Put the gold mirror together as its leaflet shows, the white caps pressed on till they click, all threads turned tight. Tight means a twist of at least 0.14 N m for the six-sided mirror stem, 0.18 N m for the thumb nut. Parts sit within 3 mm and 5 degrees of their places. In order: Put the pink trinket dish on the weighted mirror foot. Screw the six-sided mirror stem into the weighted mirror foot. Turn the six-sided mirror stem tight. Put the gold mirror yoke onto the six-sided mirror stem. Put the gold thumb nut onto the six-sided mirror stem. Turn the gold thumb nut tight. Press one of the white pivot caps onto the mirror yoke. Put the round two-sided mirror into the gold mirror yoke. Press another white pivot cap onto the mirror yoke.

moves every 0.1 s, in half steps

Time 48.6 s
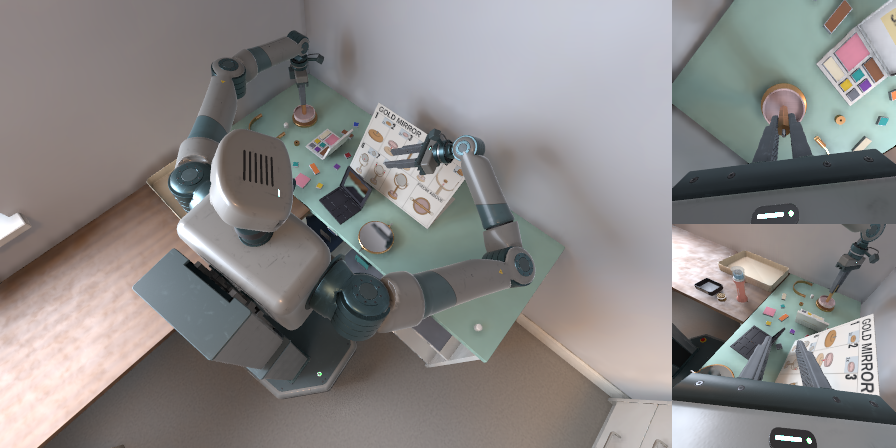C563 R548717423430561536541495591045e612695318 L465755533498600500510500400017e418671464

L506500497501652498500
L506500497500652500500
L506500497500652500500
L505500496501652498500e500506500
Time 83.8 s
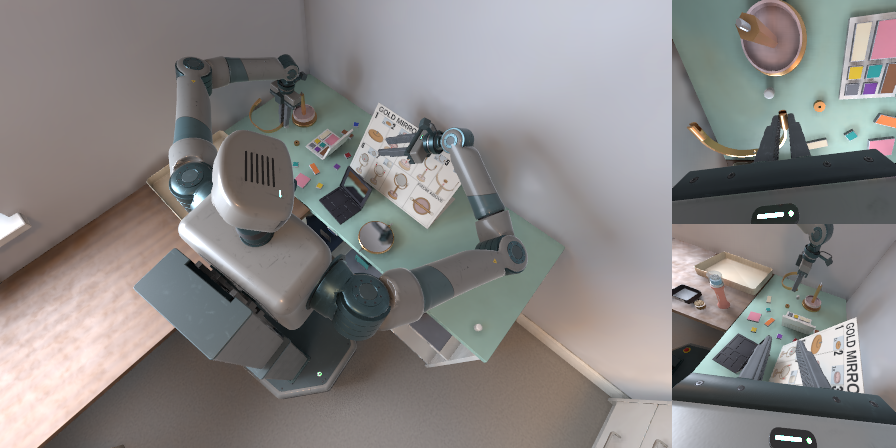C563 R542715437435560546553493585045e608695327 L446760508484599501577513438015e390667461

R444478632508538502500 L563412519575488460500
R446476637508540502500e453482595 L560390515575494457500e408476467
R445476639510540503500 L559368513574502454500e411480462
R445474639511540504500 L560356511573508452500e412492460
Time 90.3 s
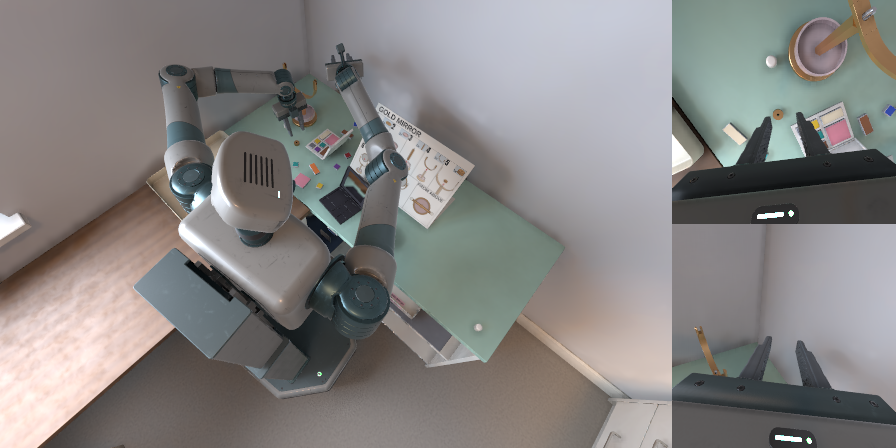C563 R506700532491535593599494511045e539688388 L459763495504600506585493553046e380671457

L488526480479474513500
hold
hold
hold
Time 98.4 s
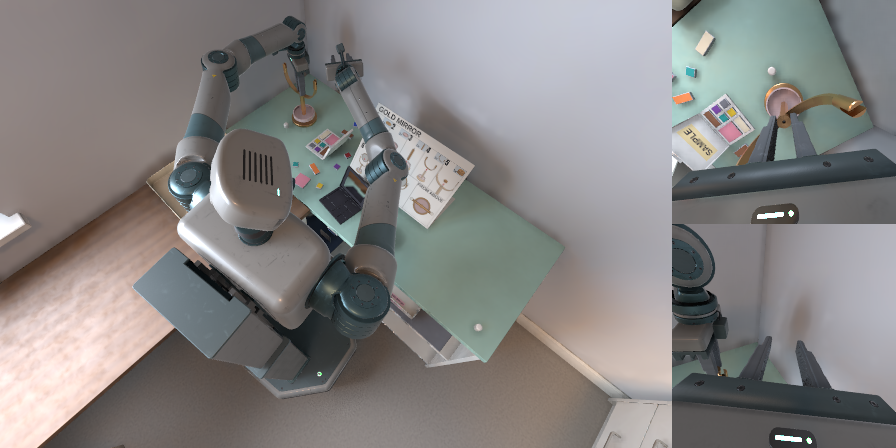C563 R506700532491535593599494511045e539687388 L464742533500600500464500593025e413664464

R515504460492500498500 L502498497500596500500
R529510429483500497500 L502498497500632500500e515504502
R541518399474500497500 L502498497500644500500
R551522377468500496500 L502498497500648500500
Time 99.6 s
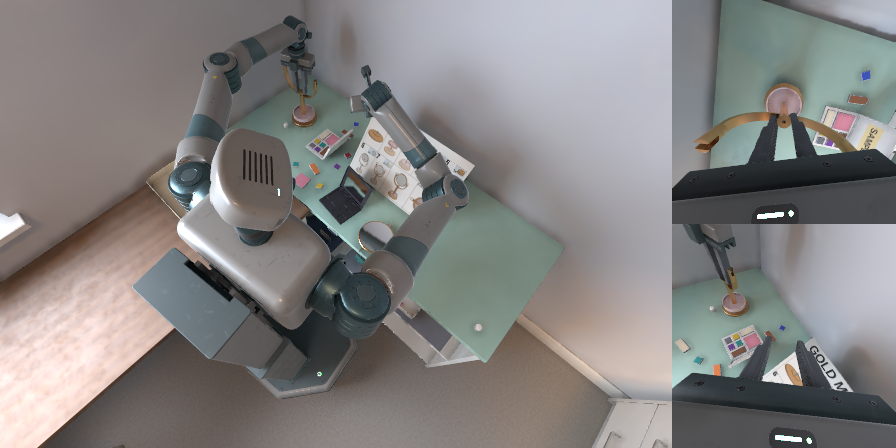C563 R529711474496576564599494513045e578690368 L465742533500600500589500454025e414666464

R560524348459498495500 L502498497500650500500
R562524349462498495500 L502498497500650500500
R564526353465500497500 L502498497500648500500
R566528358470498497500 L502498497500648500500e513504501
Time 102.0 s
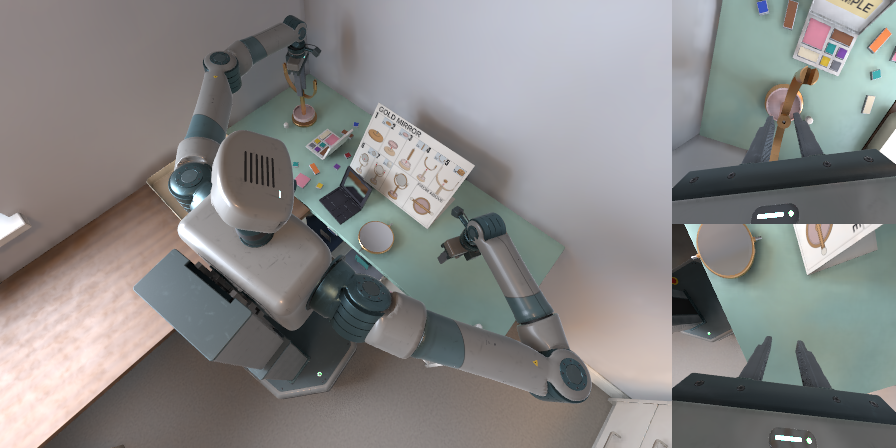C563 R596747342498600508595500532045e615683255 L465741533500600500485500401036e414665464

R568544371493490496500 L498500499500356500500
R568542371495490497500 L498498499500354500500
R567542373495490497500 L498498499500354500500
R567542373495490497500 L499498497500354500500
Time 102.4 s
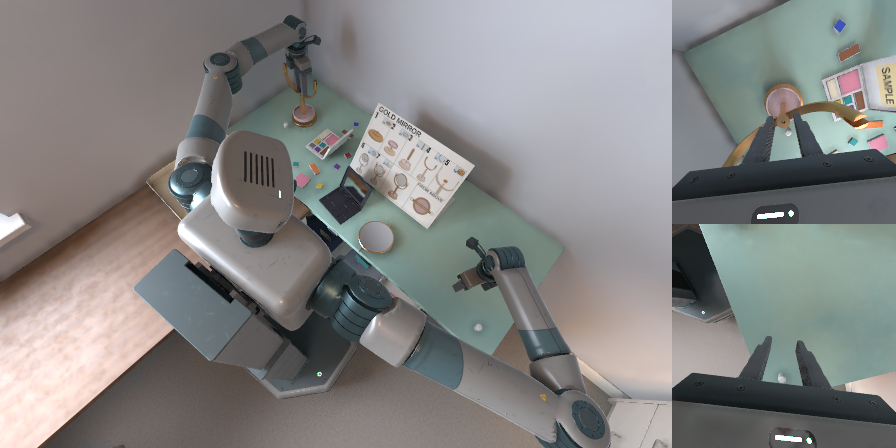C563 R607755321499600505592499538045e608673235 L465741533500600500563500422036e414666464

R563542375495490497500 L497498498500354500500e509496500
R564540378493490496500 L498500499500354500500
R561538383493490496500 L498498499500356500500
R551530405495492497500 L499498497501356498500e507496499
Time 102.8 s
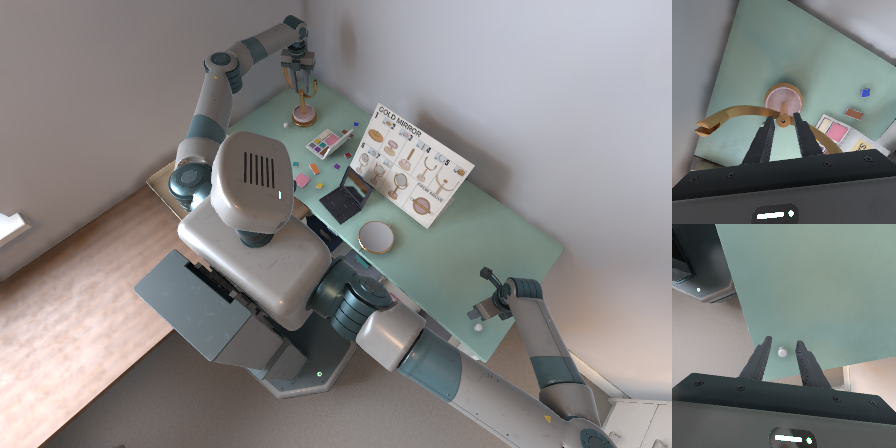C563 R617762301500600501590500543045e602662224 L465741533500600500600500494036e415666464

R536522428e482476479 L499498497501356498500
R520512456e489492487 L498498499501354498500e504496500
R508506477498498499500e496506495 L497502498500354500500
L498496499500354500500
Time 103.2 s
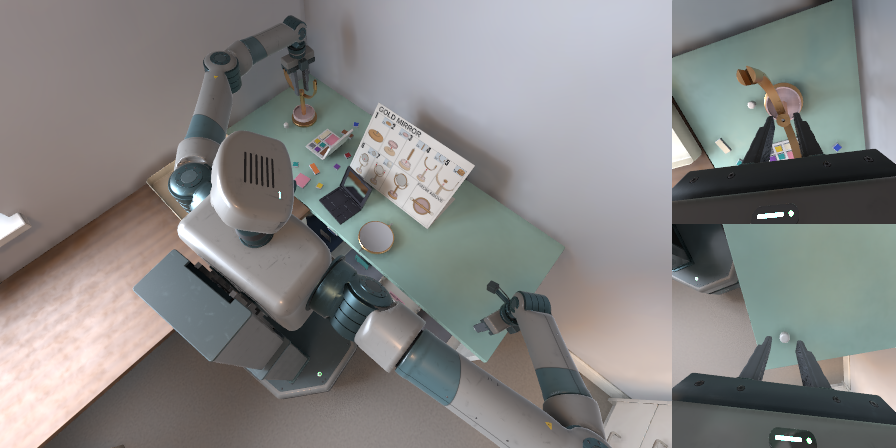C563 R621764294500600500589500545045e599658221 L465741533500600500572500570036e415665464

L498498499500354500500
L497500498500354500500
L497498498500356500500e506498501
L498498499501384498500
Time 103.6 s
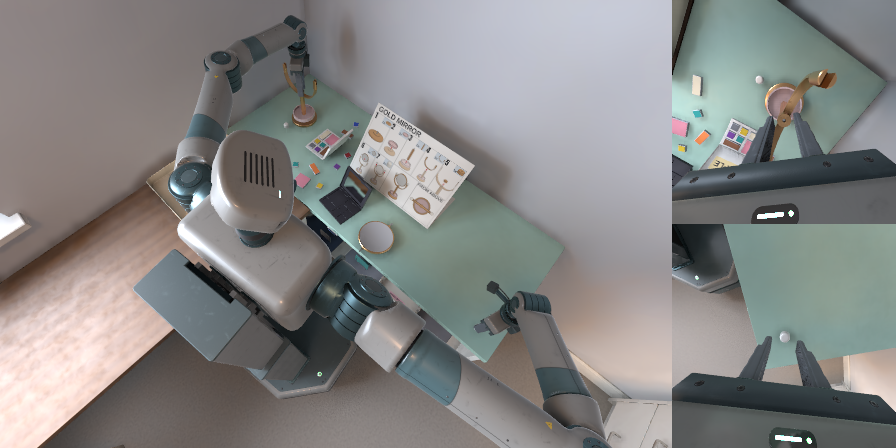C563 R621764294500600500589500545045e599658221 L465741533500600500498500600036e415665464

L499498497501428498474
L497498496500496500500
L497498498500564500500
L497498496500614500500
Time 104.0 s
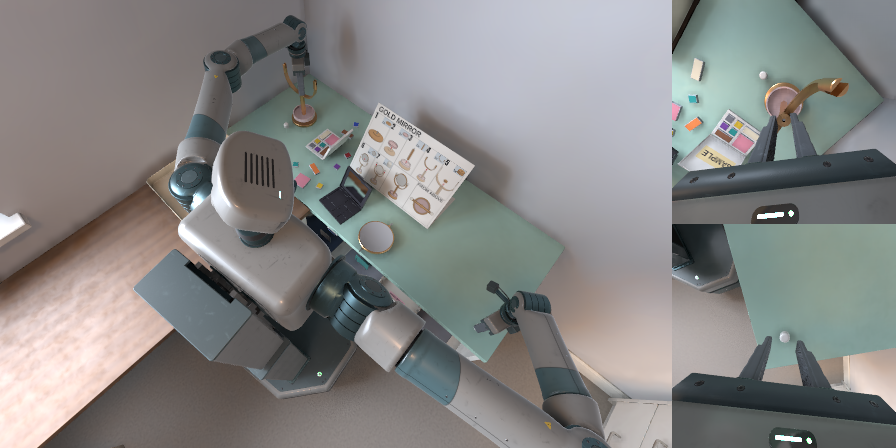C563 R621764294500600500589500545045e599659221 L465741533500600500499500600025e415665464

L497498496500640500500e506502501
L497498496500648500500
L498498499500648500500
L498498499500648500500
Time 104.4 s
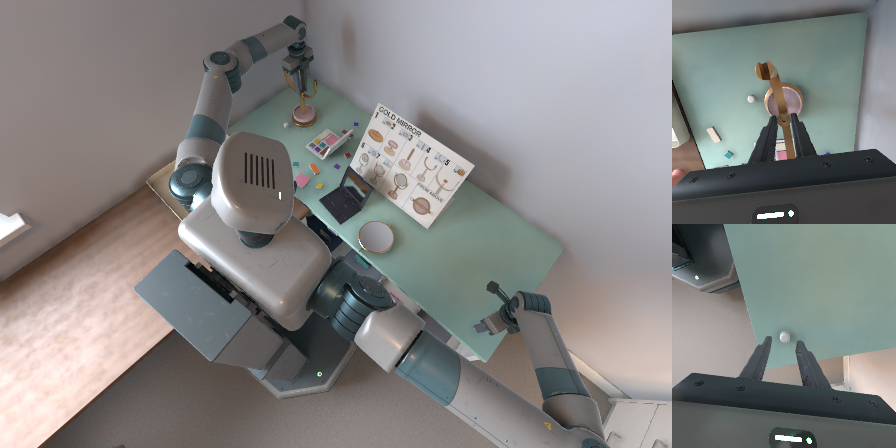C563 R621764294500600500589500545045e599659221 L465741533500600500573500568025e414665464

L498498499500648500500e509502500
L498498499500650500500
L500498500500650500500
L500498500500650500500
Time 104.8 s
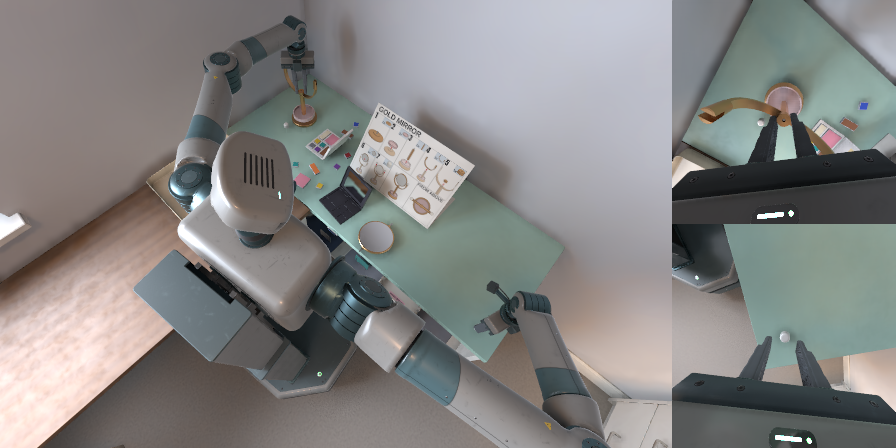C563 R621764294500600500589500545045e599659221 L465741533500600500600500490025e414666464

L500498500501650498500e506502501
L502498501501650498500
L502498501501650498500
L503498499501650498500
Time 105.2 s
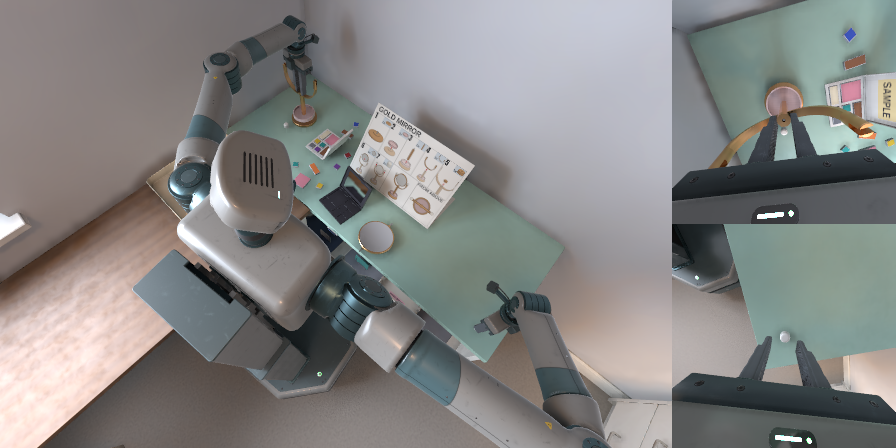C563 R621764294500600500589500545045e599658221 L464741533500600500558500418025e414666464

L503498499501650498500e504500500
L503498499501650498500
L504498497500650500500
L504498497500650500500
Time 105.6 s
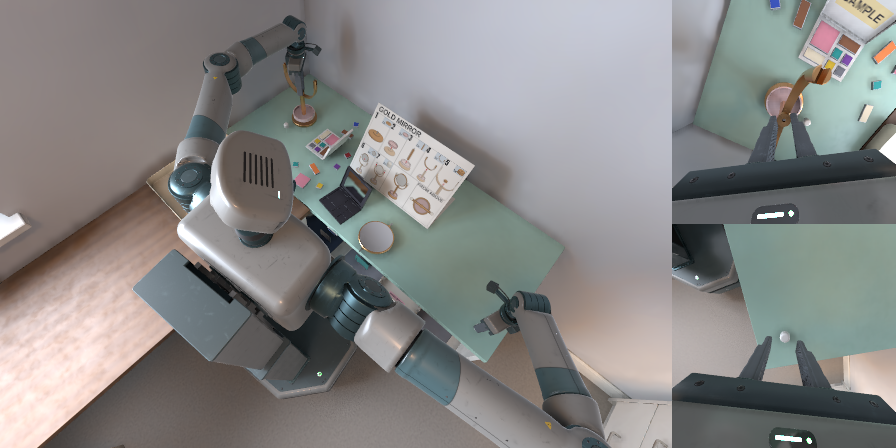C563 R621764294500600500589500545045e599658221 L464741533499600500477500403025e414667464

L504498497500650500500e509502500
L502498497498650499500
L502498497498650499500
L503498495498650499500
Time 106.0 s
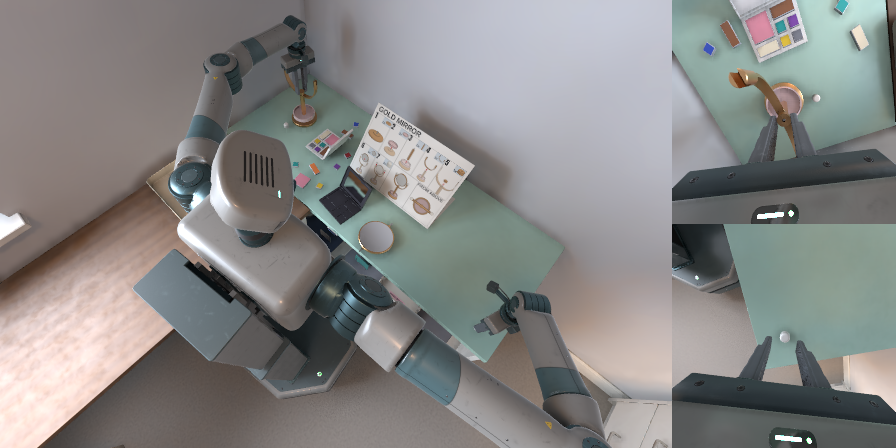C563 R621764294500600500589500545045e599658221 L465741533499600500411500454025e414667464

L503498495498650499500e509502500
Re503504504 L501498494498650499500
L500498496498628499500
L500498496500584500500
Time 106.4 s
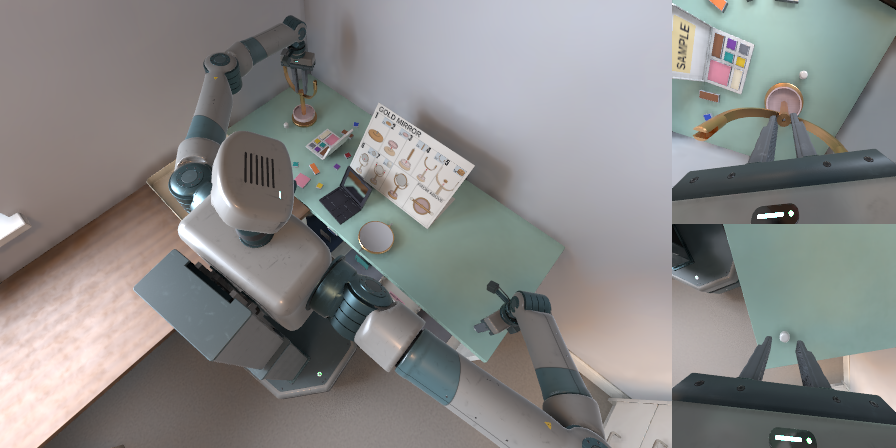C563 R621764294500600500589500545045e599658221 L465741533500600500405500531025e414667464

hold
hold
hold
hold
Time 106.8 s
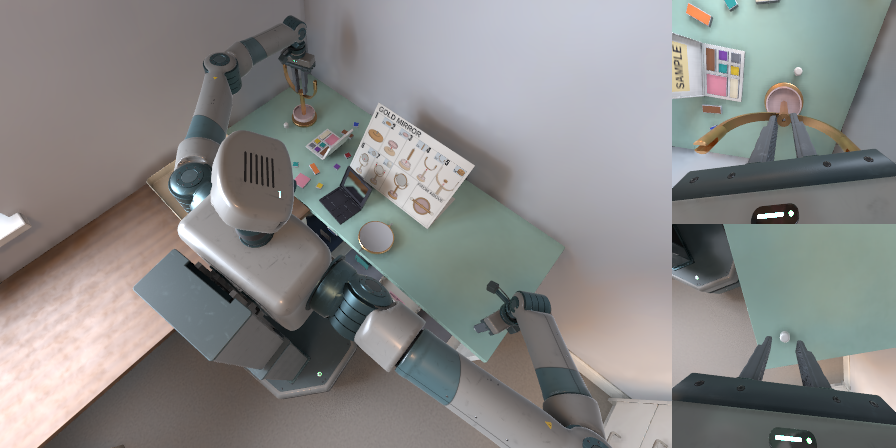C563 R621764294500600500589500545045e599658221 L465741533500600501409500541025e414667464

hold
hold
R497500501
R496500503
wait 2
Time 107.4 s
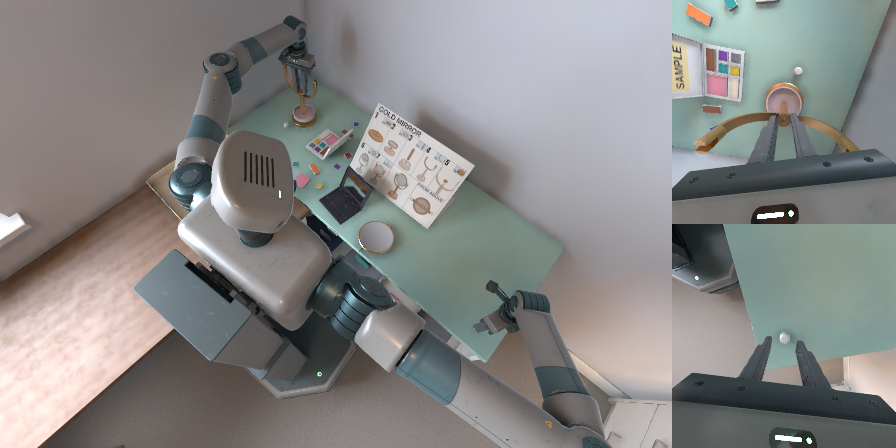C563 R621765294500600500589500545045e599659221 L465741533500600501409500541025e414667464

hold
R502512497 L498498495498454499511
R505526496 L498498495498406499500
R505546496 L499498497500372500500
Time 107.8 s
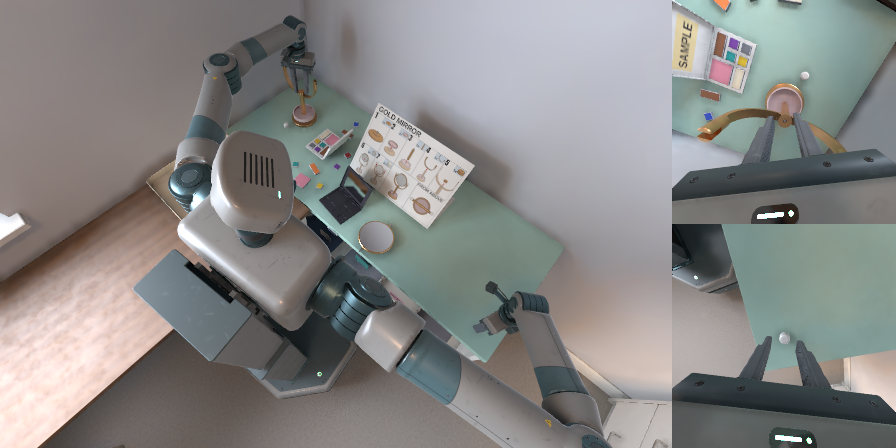C563 R621767294500600500589500545045e599659221 L465741533500600500401500512036e414667464

R504558497 L498500499500360500500e512500502
R501554498 L498500499500356500500
R498542499 L498500499500354500500
R498524499 L497498498500354500500
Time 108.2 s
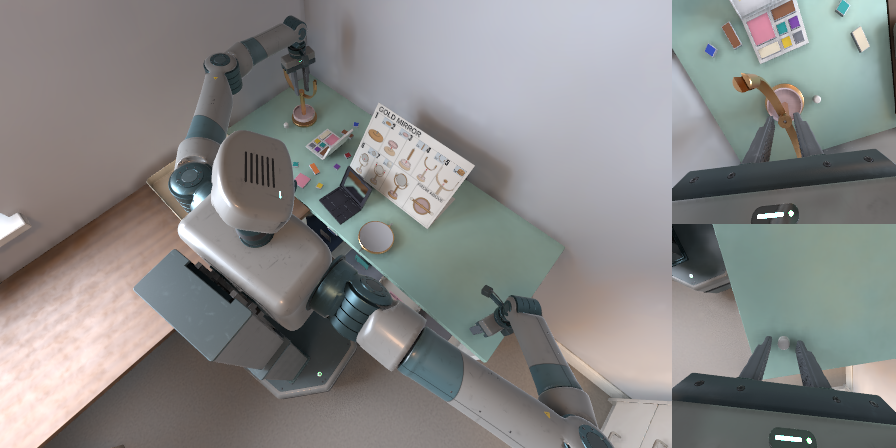C563 R622776294500600500589500545045e601663224 L465742533500600500423500436036e414667464

R498510499501502498464 L497498498500354500500e511498501
L497498498500354500500
L498498499500354500500
R498498499500500500500 L499498497500354500500
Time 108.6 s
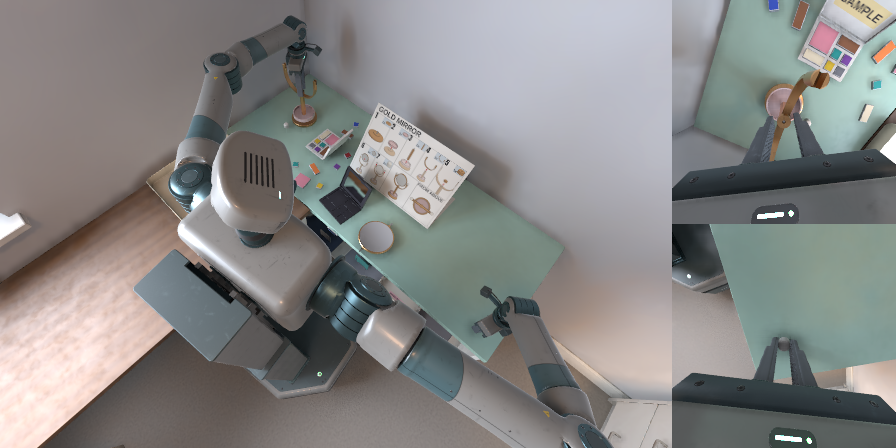C563 R622777294500600500590500545021e602664224 L465741533500600500496500400036e414667464

L499498497500356500500e511498501
L498498499500356500500
L498498499500354500500
L498498499501354498500
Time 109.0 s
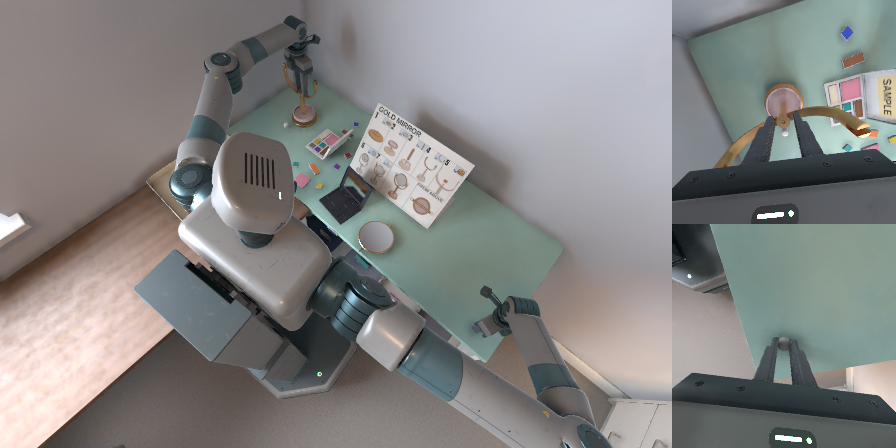C563 R622777294500600500589500545021e602664224 L465741533500600500571500430036e415666464

L497498496501354498500e502498501
R498492499 L497498498500354500500
R498472499 L497498498500354500500
R498452499 L498500499500354500500e510498499
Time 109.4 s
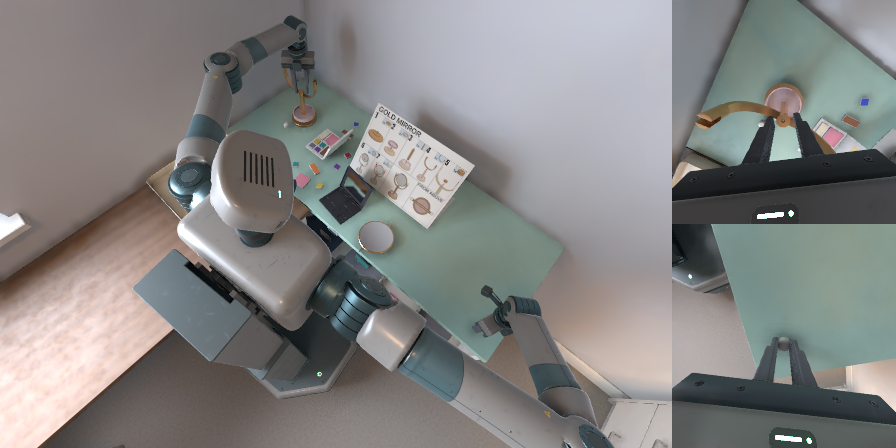C563 R622775294500600500589500545021e602663224 L465741533500600500600500505036e415666464

R498434499 L499498497501356498500
R498430499 L498498499501356498500
R498448499 L497498498501354498500
R498470499 L497498498500354500500e509498500
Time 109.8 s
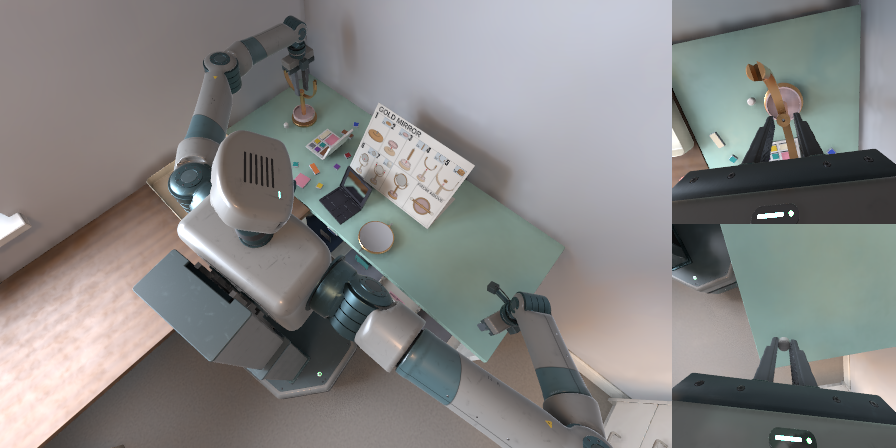C563 R622765294500600500590500545021e599658221 L465741533500600500564500577036e414666464

L498498499500354500500
L498498499500358500500
L499498497500392500500
L497498496501440498474
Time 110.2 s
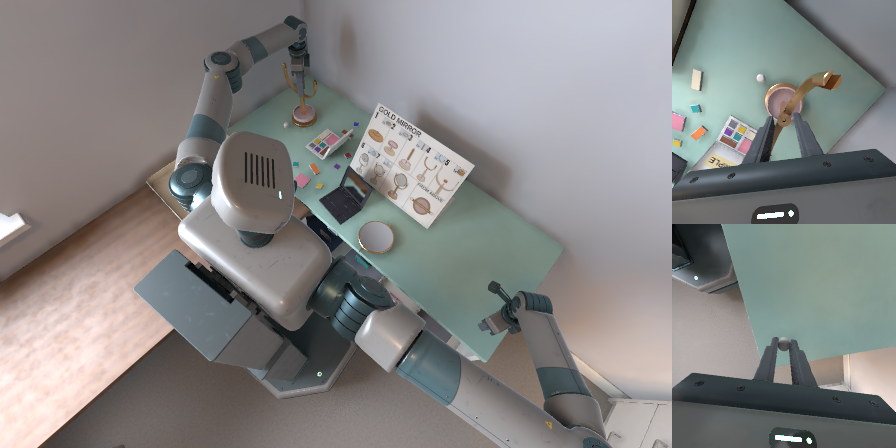C563 R622764294500600500589500545021e599658221 L465741533499600500497500600036e415666464

L498498499501512498500e505496503
L497500498500574500500
L497500496500618500500
L497500498500638500500
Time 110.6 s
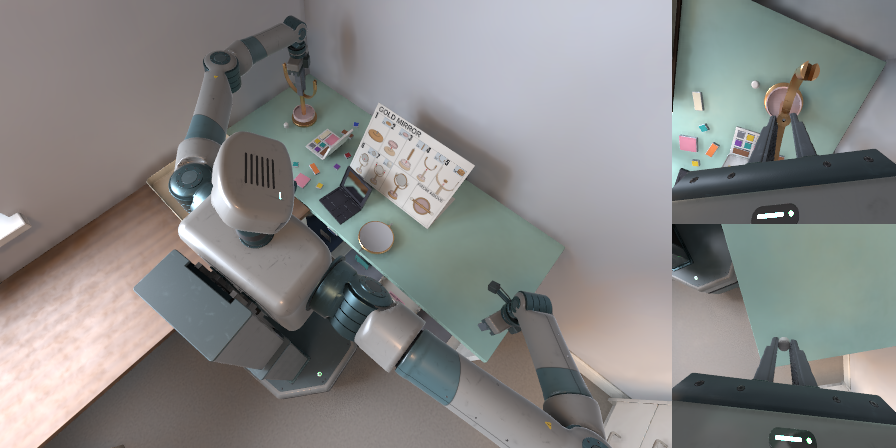C563 R622764294500600500589500545021e599658221 L465741533500600500535500594025e414665464

L497500498500644500500e510504503
L498500499500646500500
L498500499500648500500
L498500499500648500500
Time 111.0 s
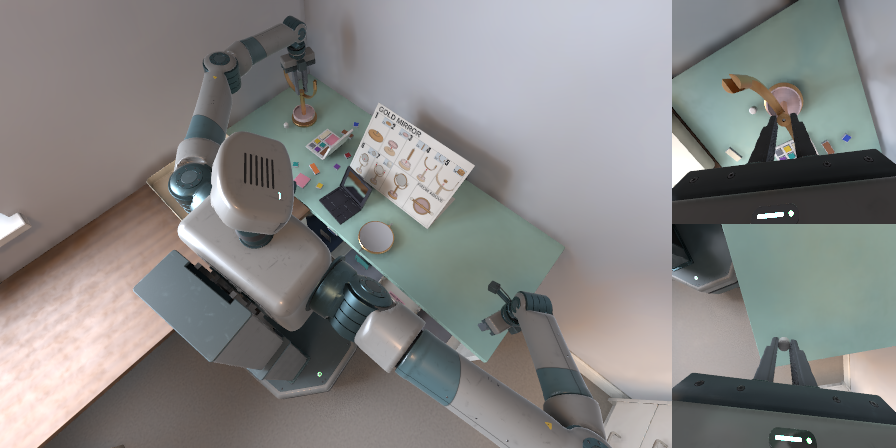C563 R622764294500600500589500545021e599658221 L465741533500600500593500537025e414666464

L500500500500648500500e512502502
L500500500500646500500
L500500500500646500500
L500500500500646500500
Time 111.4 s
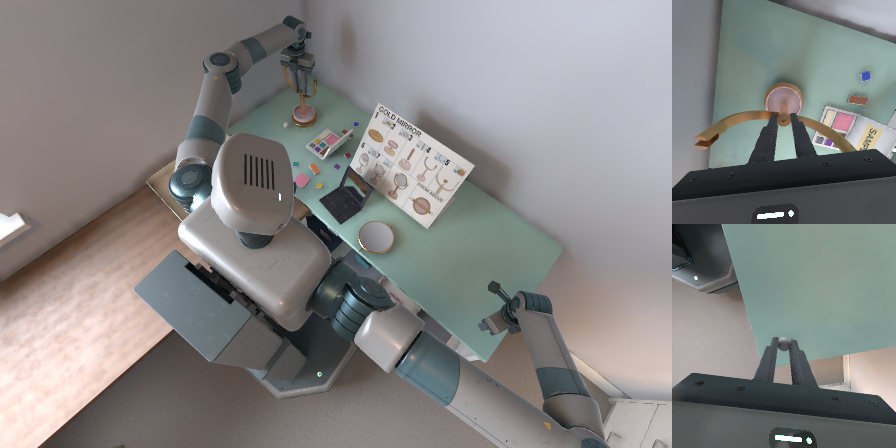C563 R622764294500600500589500545021e599659221 L464741533500600499590500456025e414666464

L502500501500648500500e512502500
L502500501501648498500
L503500499501648498500
L503500499501648498500e504502500
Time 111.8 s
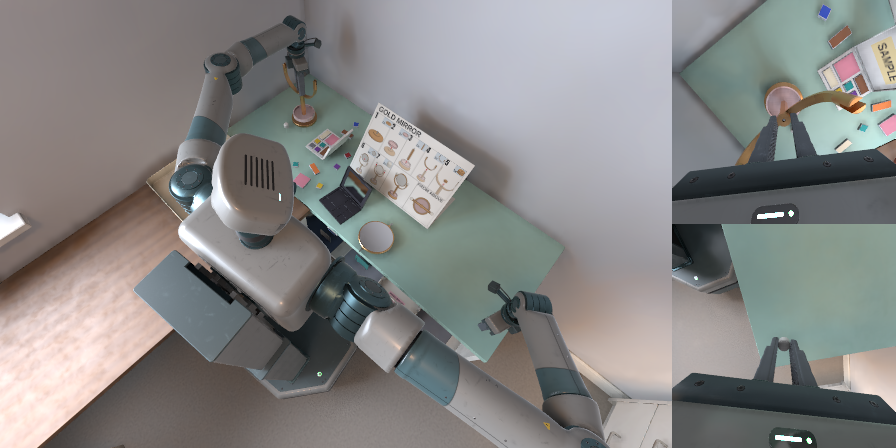C563 R622764294500600500589500545021e599659221 L464742533499600500527500404025e415667464

L504500497501648498500
L504500497501648498500
L504500497501648498500
L505500496501648498500e507502499
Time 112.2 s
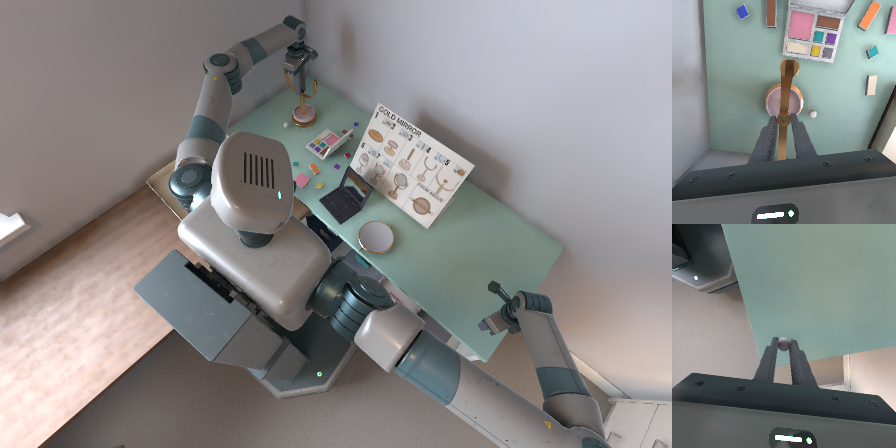C563 R622764294500600500589500545021e599658221 L464742533499600500446500416025e414667464

Re502502501 L505500496498646499500
L503500495498646499500e511500501
L503500495498648499500
L503500495498648499500
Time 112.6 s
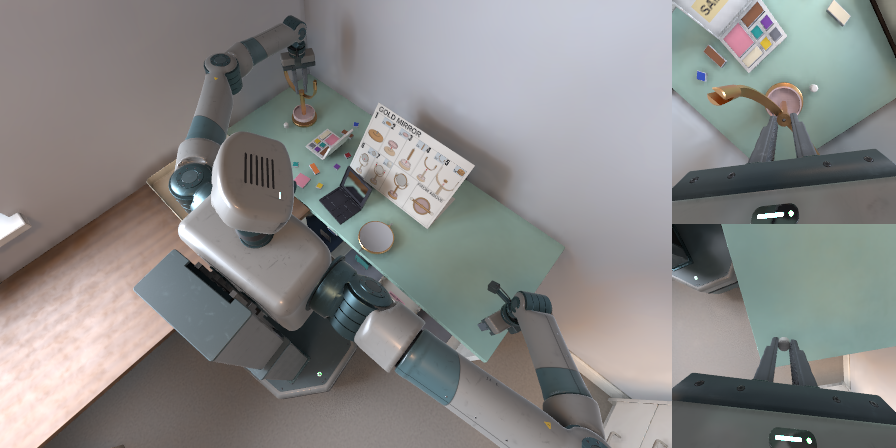C563 R622764294500600500589500545021e599659221 L465742533499600500401500483025e415667464

L501500494498648499500
L501500494498618499500e509500500
L501500494498572499511
L501500494498504499500
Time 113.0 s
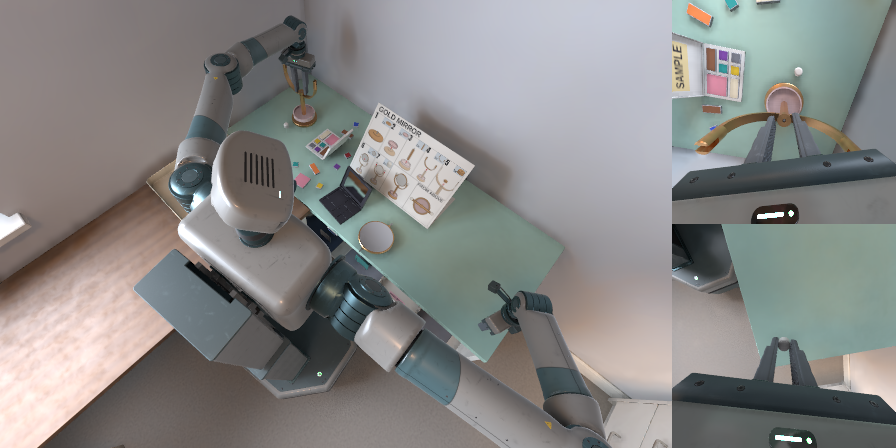C563 R622764294500600500589500545021e599658221 L465742533500600500409500542036e415667464

L500500496500438500500
L498498499500390500500
L497498498500366500500
L497498498500358500500e505498498
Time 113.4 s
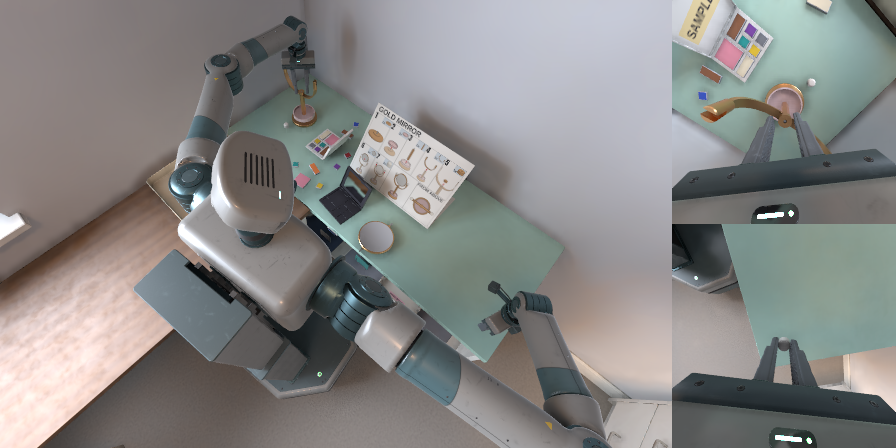C563 R622764294500600500589500545021e599658221 L465742533500600500401500485036e415668464

L497498498500356500500
L498498499500356500500
L498500499500354500500e509496500
L499500497500354500500
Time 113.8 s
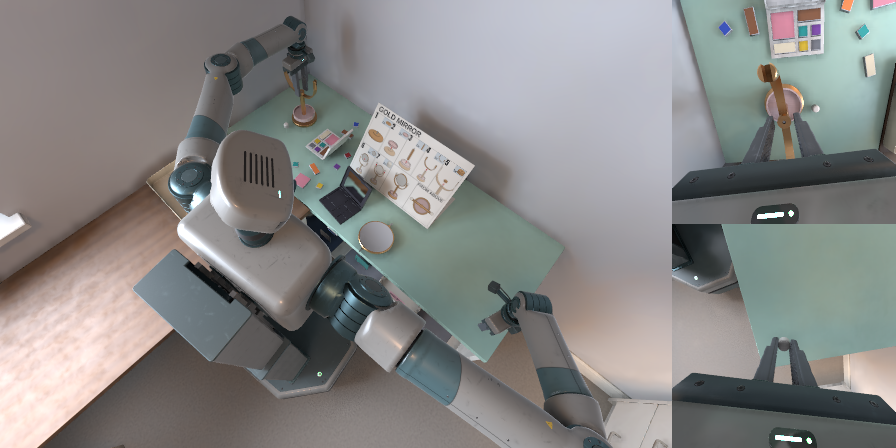C563 R622764294500600500589500545021e599658221 L465742533500600500444500417036e415667464

L498496499500354500500
L498496499500354500500
L497498498500354500500
L497500498500354500500e505496498
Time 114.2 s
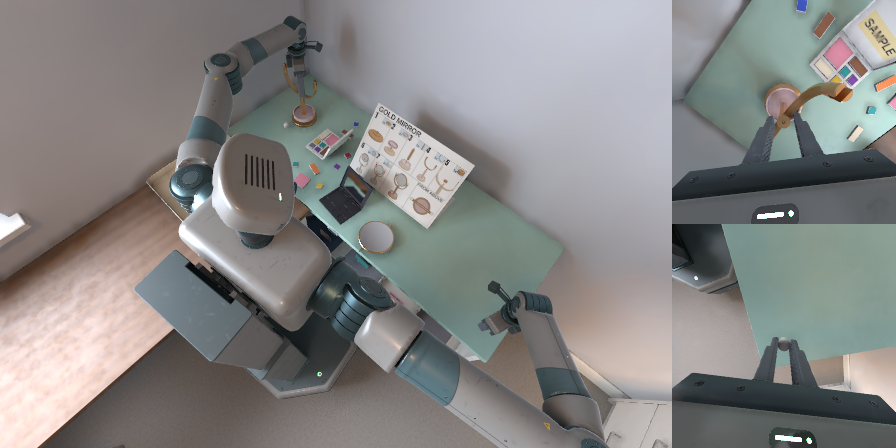C563 R622764294500600500589500545021e599659221 L465742533500600500524500403036e415667464

L498498499500356500500
L498498499500356500500
L499500497500354500500
L497500496500354500500
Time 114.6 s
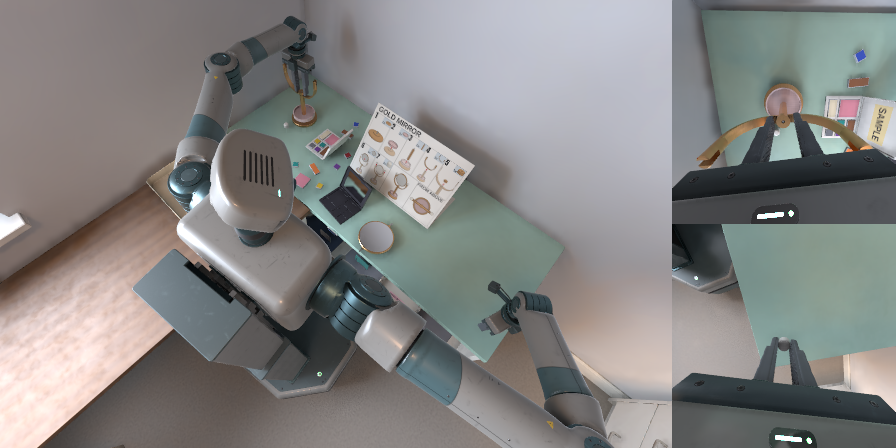C563 R622764294500600500589500545021e599658221 L465742533500600500588500452036e415666464

Re503506504 L497498498500354500500e506498501
L497498498500354500500
L498496499500354500500
L499498497500354500500
